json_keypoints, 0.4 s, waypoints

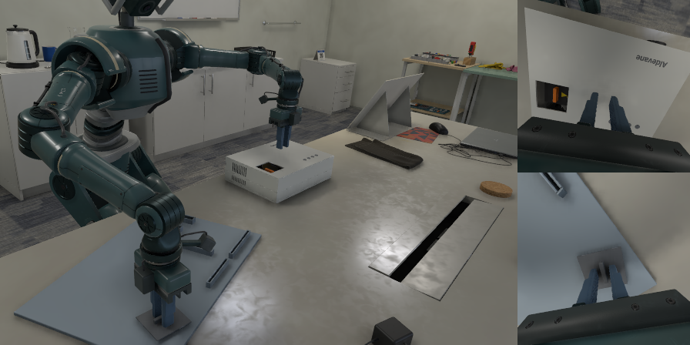R 459 -579 26, 0 1 -100, 88 -48 0, 21. L 487 155 129, -1 -1 -100, 41 91 -1, 22. Base. Camera 766 -1111 578, -25 88 -40, 95 30 7
{"right": {"points": [459.5, -580.3, 146.5, 441.3, -569.4, 26.6, 477.4, -589.2, 26.4]}, "left": {"points": [487.5, 155.6, 248.7, 495.2, 174.0, 128.6, 478.2, 136.1, 128.9]}, "base": [0.0, 0.0, 0.000]}

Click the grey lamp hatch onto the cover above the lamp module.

{"right": {"points": [459.3, -580.3, 144.6, 444.9, -571.5, 24.6, 473.9, -587.4, 24.5]}, "left": {"points": [487.6, 155.7, 248.5, 495.2, 174.1, 128.4, 478.3, 136.2, 128.7]}}
